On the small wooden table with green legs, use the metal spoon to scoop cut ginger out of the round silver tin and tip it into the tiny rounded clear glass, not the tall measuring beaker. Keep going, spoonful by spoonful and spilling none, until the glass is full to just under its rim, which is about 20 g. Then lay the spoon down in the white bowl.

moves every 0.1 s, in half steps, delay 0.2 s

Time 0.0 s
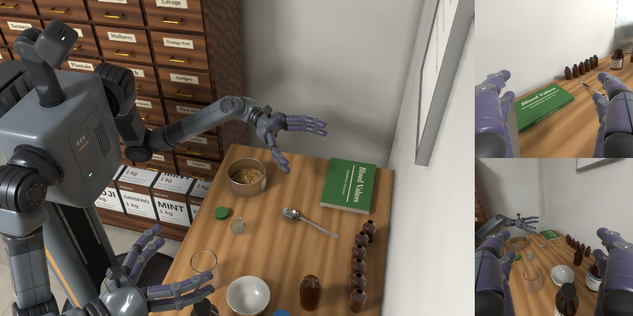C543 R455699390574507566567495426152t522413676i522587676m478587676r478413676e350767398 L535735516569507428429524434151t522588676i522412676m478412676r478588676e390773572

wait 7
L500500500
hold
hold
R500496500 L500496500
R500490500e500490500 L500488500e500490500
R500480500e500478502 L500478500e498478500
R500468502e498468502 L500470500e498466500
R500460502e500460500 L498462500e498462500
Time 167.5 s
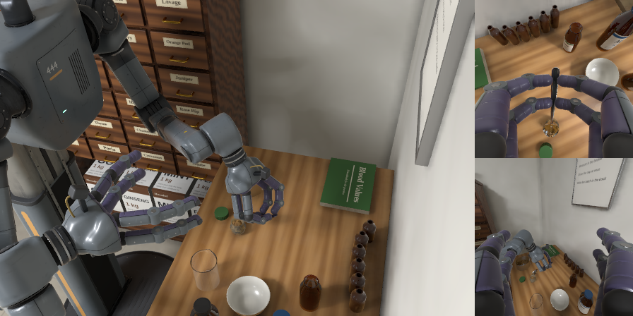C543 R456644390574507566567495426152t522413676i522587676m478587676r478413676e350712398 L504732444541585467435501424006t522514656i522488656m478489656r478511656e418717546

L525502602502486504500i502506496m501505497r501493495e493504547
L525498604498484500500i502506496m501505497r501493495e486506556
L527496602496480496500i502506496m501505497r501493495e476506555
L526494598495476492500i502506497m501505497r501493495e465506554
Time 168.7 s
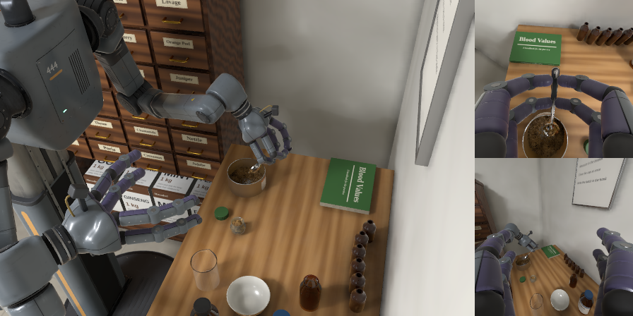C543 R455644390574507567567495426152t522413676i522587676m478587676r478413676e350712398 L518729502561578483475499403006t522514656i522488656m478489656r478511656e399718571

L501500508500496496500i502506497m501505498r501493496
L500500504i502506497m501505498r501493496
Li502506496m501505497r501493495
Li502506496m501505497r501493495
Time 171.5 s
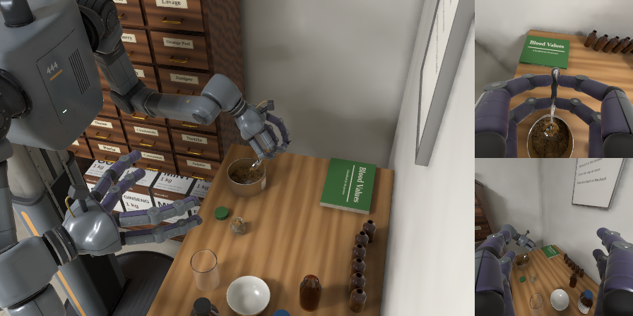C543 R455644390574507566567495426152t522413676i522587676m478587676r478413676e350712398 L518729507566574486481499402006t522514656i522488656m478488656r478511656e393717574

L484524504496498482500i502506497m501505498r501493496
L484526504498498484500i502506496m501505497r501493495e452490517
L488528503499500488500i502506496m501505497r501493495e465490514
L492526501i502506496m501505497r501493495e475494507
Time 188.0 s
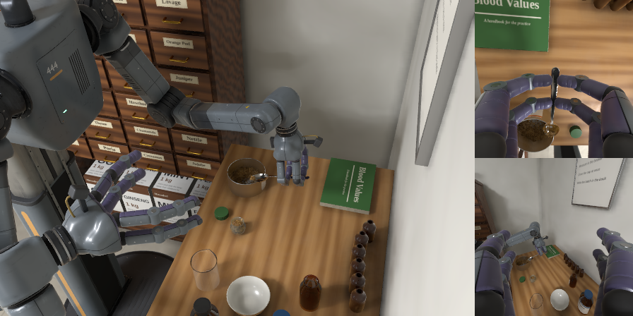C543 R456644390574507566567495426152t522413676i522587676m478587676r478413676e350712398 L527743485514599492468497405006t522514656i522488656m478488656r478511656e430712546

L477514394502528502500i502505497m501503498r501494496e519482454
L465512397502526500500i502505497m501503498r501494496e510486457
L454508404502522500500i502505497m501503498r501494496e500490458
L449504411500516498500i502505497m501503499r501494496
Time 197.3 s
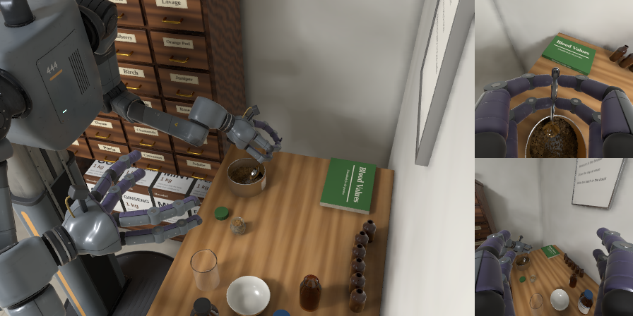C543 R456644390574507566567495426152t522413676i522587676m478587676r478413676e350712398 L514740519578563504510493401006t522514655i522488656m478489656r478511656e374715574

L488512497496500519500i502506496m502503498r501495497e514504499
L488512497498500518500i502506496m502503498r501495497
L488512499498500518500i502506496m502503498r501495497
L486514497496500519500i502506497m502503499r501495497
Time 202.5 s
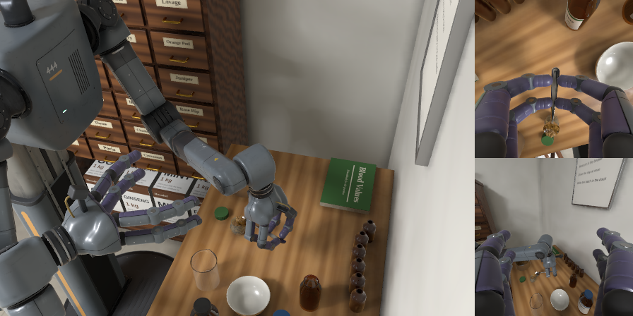C543 R455644390574507566567495426152t522413676i522587676m478587676r478413676e350712398 L508747438516599493433506426006t522514655i522488656m478489656r478511656e429708521

L483492494493512491500i502505497m502503498r501495497
L477488492487516489500i502505497m502503498r501495497
L473484495482520486500i502505497m502503498r501495497
L470482499478520482500i502505497m502503498r501495497
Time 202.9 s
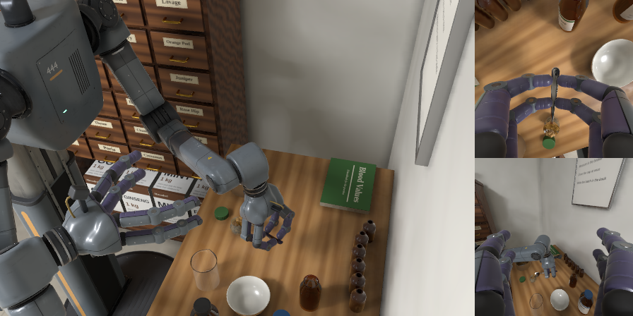C543 R456644390574507567567495426152t522413676i522587676m478587676r478413676e350712398 L505746437520597488428506431006t522514655i522488656m478489656r478511656e427710524

L473478507474516481500i502505497m502503498r501495497
L477474512474512483500i502505497m502503498r501495497e459524573
L482474518474506483500i502505497m502503498r501495497
L486474520474502485500i502505497m502503498r501495497
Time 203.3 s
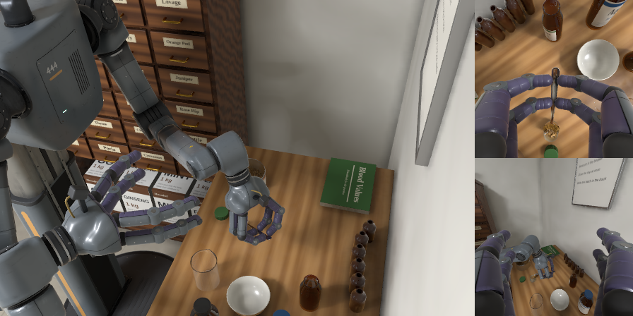C543 R455644390574507567567495426152t522413676i522587676m478587676r478413676e350712398 L500741436530590468420506440006t522514655i522488656m478489656r478511656e419716536

L486476522474500487500i502505497m502503498r501495497
L488478521476500486500i502505497m502503498r501495497
L488482521478500486500i502505497m502503498r501495497
L488482521478500486500i502505497m502503498r501495497
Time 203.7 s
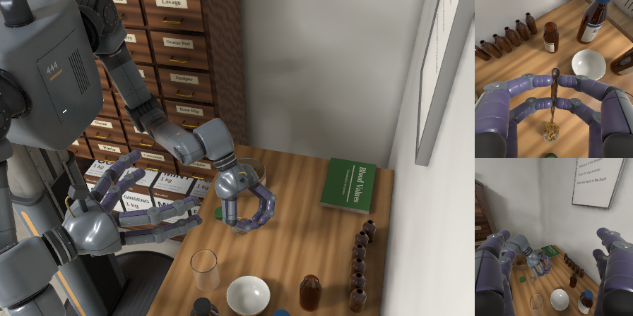C543 R455644390574507567567495426152t522413676i522587676m478587676r478413676e350712398 L497735440538580453420504441006t522514655i522488656m478489656r478511656e409719550

L486484522478500486500i502505497m502503499r501495497
L486484522478500486500i502505497m502503499r501495497
L484486524478500486500i502505497m502503499r501495497
L485486526478500486500i502505497m502503498r501495497
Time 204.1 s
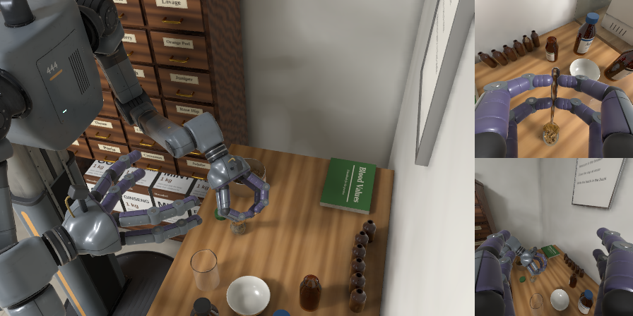C543 R455644390574507567567495426152t522413676i522587676m478587676r478413676e350712398 L494730444547565440420502440006t522514655i522488656m478489656r478511656e398720561

L483488526476500486500i502505497m502503498r501495497
L485490526476500486500i502505497m502503498r501495497
L485492528478500484500i502505497m502503498r501495497
L483494528478500484500i502505497m502503498r501495497
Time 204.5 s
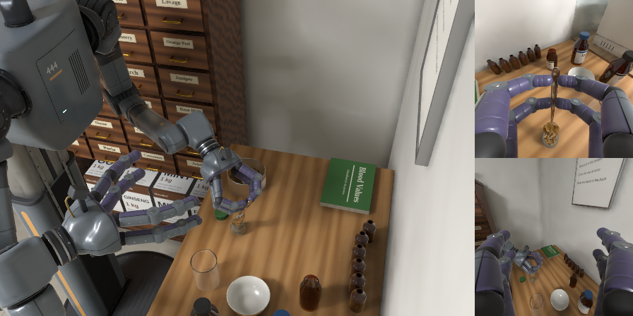C543 R455644390574507567567495426152t522413676i522587676m478587676r478413676e350712398 L491727449552551431420501440006t522514655i522488656m478489656r478511656e387718572

L481496528476500486500i502505497m502503499r501495497
L483496528476500486500i502505497m502503499r501495497
L485498526481500488500i502505497m502503499r501495497
L488500519485498490500i502505497m502503498r501495497
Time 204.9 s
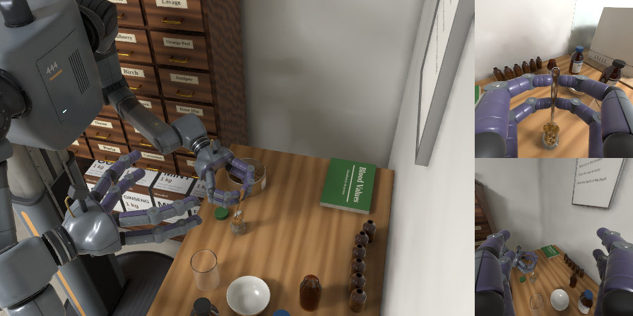C543 R455644390574507567567495426152t522413676i522587676m478587676r478413676e350712398 L487725455557530423420499440006t522514655i522488656m478489656r478511656e376713581

L495500509i502505497m502503498r501495497
L498500502498500498500i502505497m502503498r501495497
Li502505497m502503499r501495497
Li502505497m502503499r501495497
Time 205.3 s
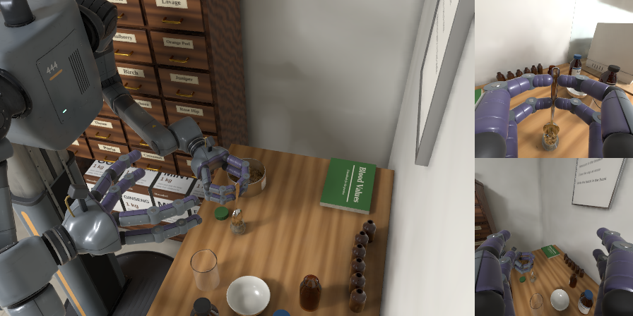C543 R455644390574507567567495426152t522413676i522587676m478587676r478413676e350712398 L485724459559520421420498440006t522514656i522488656m478489656r478511656e369710585

Li502505497m502503499r501495497
L502500498502500502500i502505497m502503498r501495497
L507502487509500505500i502505497m502503498r501495497
L514502476517500510500i502505497m502503498r501495497e532518479
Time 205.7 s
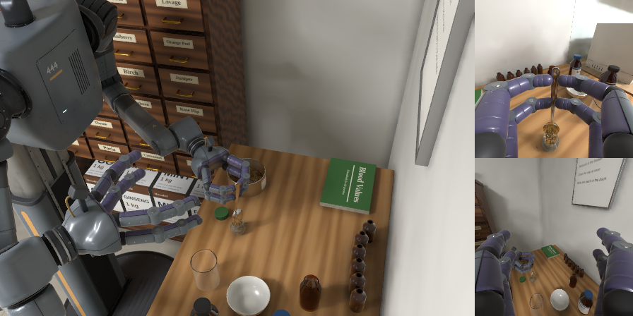C543 R455644390574507566567495426152t522413676i522587676m478587676r478413676e350712398 L485724459558520421420498440006t522514655i522488656m478489656r478511656e370710586

L521504468524500516500i502505497m502503499r501495497
L524506463528500519500i502505497m502503499r501495497
L522508464532500521500i502505497m502503499r501495497
L523506465532500521500i502505497m502503498r501495497
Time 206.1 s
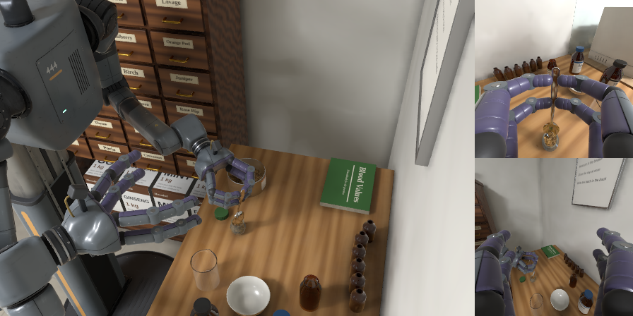C543 R455644390574507566567495426152t522413676i522587676m478587676r478413676e350712398 L489726453556535425420500440006t522514655i522488656m478489656r478511656e376713581

L523508465532500519500i502505497m502503498r501495497
L521510466532500519500i502505497m502503498r501495497
L517510470532500521500i502505497m502503499r501495497
L515508474530500521500i502505497m502503499r501495497
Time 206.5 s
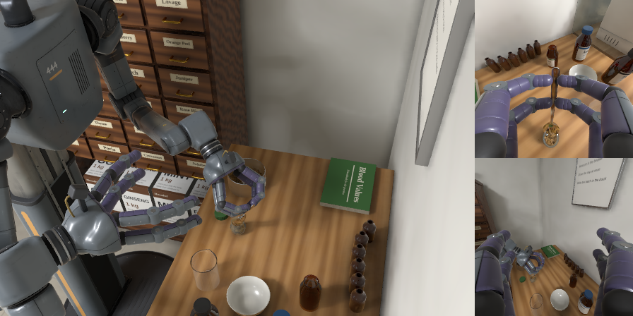C543 R455644390574507566567495426152t522413676i522587676m478587676r478413676e350712398 L493728447550557435420502440006t522514655i522488656m478489656r478511656e392719568

L515506474530500521500i502505497m502503499r501495497e579494429
L518506476532500521500i502505497m502503498r501495497
L518502480532500519500i502505497m502503498r501495497
L516496498528498517500i502505497m502503498r501495497
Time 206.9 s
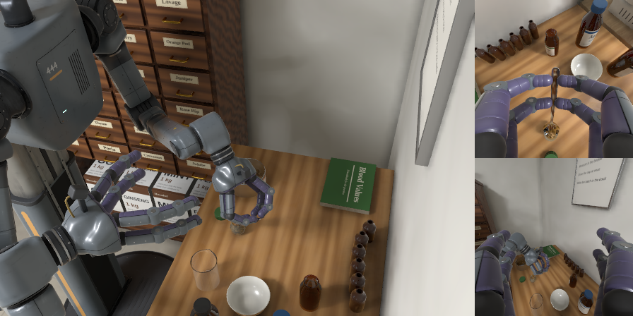C543 R455644390574507566567495426152t522413676i522587676m478587676r478413676e350712398 L497731440539579453420504440006t522514655i522488656m478489656r478511656e408719552

L515486545518492514500i502505497m502503498r501495497
L515482585509486509500i502505497m502503498r501495497
L517486605503482506500i502505497m502503498r501495497
L523488606500478502500i502505497m502503498r501495497e483506548
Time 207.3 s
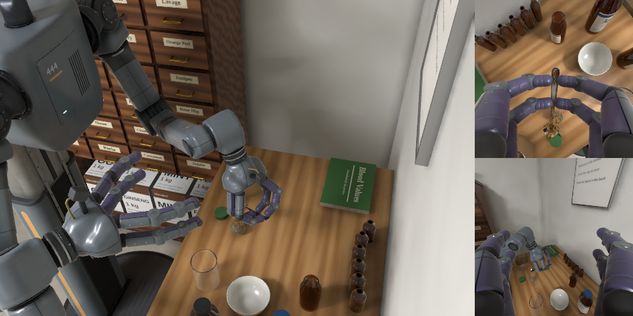C543 R456644389574507566567495426152t522413676i522587676m478587676r478413676e350712398 L500731443531590468421506439006t522514655i522488656m478489656r478511656e419716541

L531492601498474500500i502505497m502503499r501495497e483504548
L534496597498472498500i502505497m502503499r501495497
L532500597495470494500i502505497m502503498r501495497
L530500599493470491500i502505497m502503498r501495497
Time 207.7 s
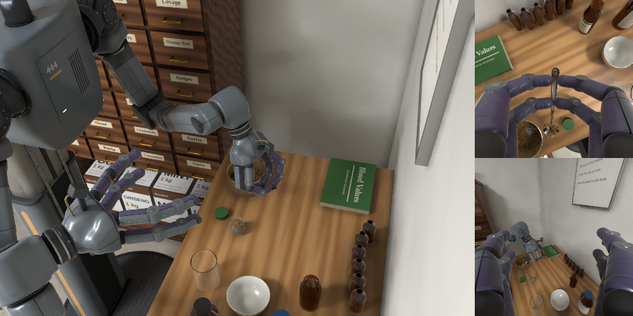C543 R455644390574507567567495426152t522413676i522587676m478587676r478413676e350712398 L506728468534590474434503425006t522514655i522488656m478489656r478511656e416718551

L528502598491468489500i502505497m502503498r501495497
L528504596493466487500i502505497m502503498r501495497e452502543
L525506590492468485500i502505497m502503498r501495497
L520508580494470484500i502505497m502503498r501495497
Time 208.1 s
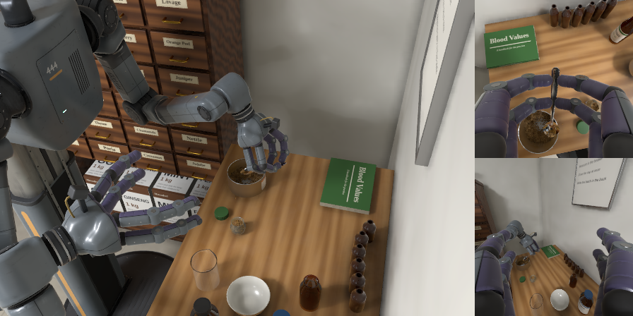C543 R455644390574507567567495426152t522413676i522587676m478587676r478413676e350712398 L512728487544587477450502413006t522514655i522488656m478489656r478511656e406719560

L515508565497474486500i502505497m502503498r501495497
L511506547497480488500i502505497m502503499r501495497
L505504530497486492500i502505497m502503499r501495497
L502502516500492496500i502505497m502503498r501495497
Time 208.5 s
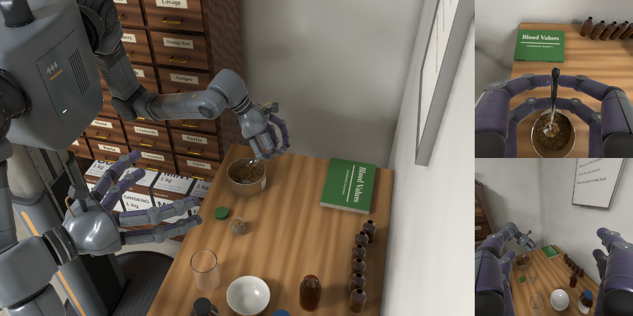C543 R455644390574507567567495426152t522413676i522587676m478587676r478413676e350712398 L518729506558580484473501404006t522514655i522488656m478489656r478511656e395719566

Li502505497m502503498r501495497
Li502505497m502503498r501495497
Li502505497m502503498r501495497
Li502505497m502503498r501495497
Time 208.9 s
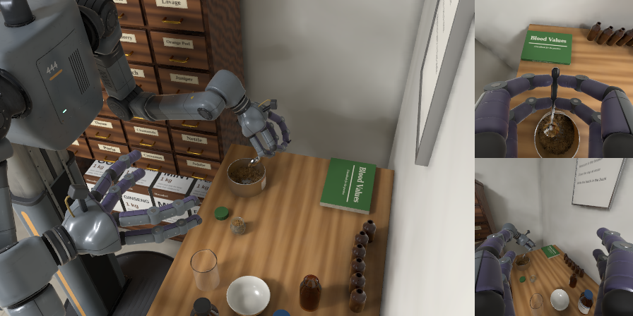C543 R455644390574507566567495426152t522413676i522587676m478587676r478413676e350712398 L518730510561578487478501403006t522514655i522488656m478489656r478511656e391719567

L500500500i502505497m502503498r501495497
L500502500500500498500i502505497m502503498r501495497
L498504502497500494500i502505497m502503499r501495497
L492508503497500490500i502505497m502503499r501495497e472494519
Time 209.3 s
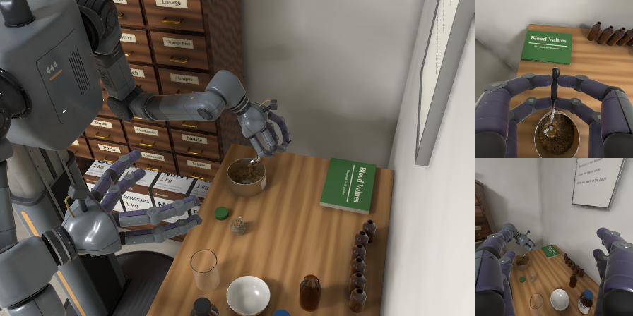C543 R455644390574507566567495426152t522413676i522587676m478587676r478413676e350712398 L518730510561578487478501403006t522514656i522488656m478489656r478511656e391719567

L488514505497500486500i502505497m502503498r501495497
L486522505494500484500i502505497m502503498r501495497
L486526505494500484500i502505497m502503498r501495497
L486526503497500486500i502505497m502503498r501495497
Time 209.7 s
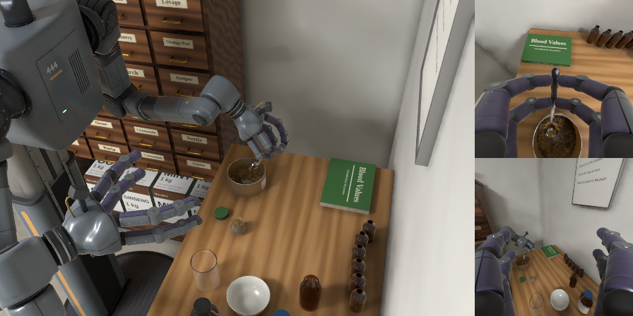C543 R455644390574507567567495426152t522413676i522587676m478587676r478413676e350712398 L517732510567572485478501402006t522514655i522488656m478489656r478511656e386718570

L490526503497500490500i502505497m502503498r501495497
L494526503i502505497m502503498r501495497
L492524503500500498500i502505497m502503498r501495497
L490522503502500500500i502505497m502503499r501495497e489496507
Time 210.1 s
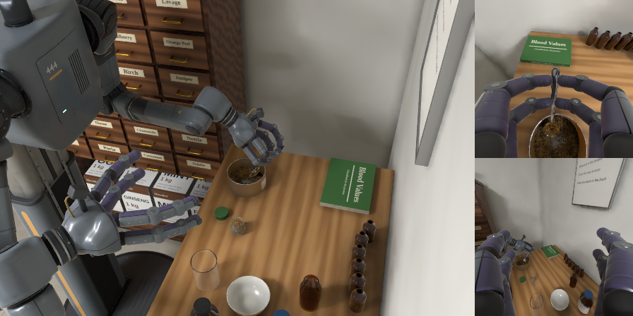C543 R455644390574507567567495426152t522413676i522587676m478587676r478413676e350712398 L515737511573566483478500402006t522514656i522488656m478489656r478511656e375716572

L488516505503500508500i502505497m502503499r501495497e505498508
L486514505504500516500i502505497m502503498r501495497e517502504
L488512505504500520500i502505497m502503498r501495497
L488516505506500521500i502505497m502503498r501495497
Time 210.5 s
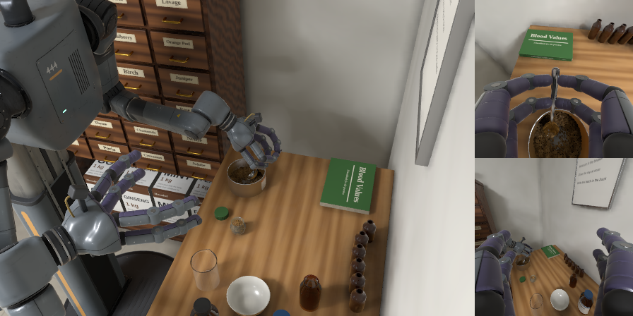C543 R455644390574507567567495426152t522413676i522587676m478587676r478413676e350712398 L513742512572567484478500402006t522514655i522488656m478489656r478511656e373715573

L490518505506500523500i502505497m502503498r501495497
L490516505506500521500i502505497m502503498r501495497
L490516505506498519500i502505497m502503498r501495497
L492506503507498513500i502505497m502503498r501495497
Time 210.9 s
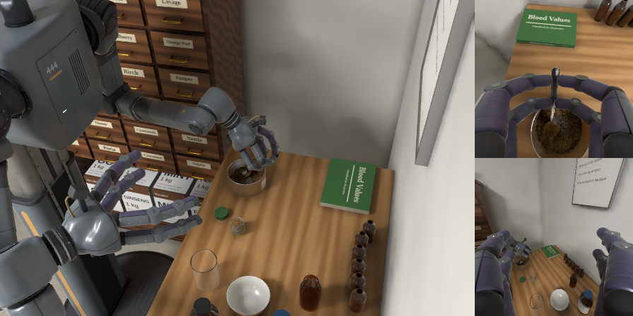C543 R455644390574507566567495426152t522413676i522587676m478587676r478413676e350712398 L510746513559579487478501403006t522514655i522488656m478489656r478511656e378717573

L494486501504498502500i502505497m502503498r501495497
L492470503501496492500i502505497m502503498r501495497
L484464504498496484500i502505497m502503498r501495497e468490517
L482460504496498478500i502505497m502503498r501495497
